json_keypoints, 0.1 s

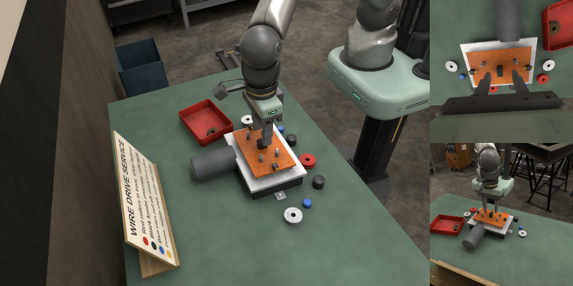R 519 262 114, 0 0 -100, 0 -100 0, 47. Camera 727 765 648, -13 -69 -71, -95 30 -12
{"arm": {"points": [518.9, 261.4, 234.0, 518.9, 295.2, 114.1, 519.1, 228.3, 113.9]}}

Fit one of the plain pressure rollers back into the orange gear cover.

{"arm": {"points": [515.1, 227.9, 245.6, 515.0, 266.8, 125.7, 515.2, 189.5, 125.6]}}
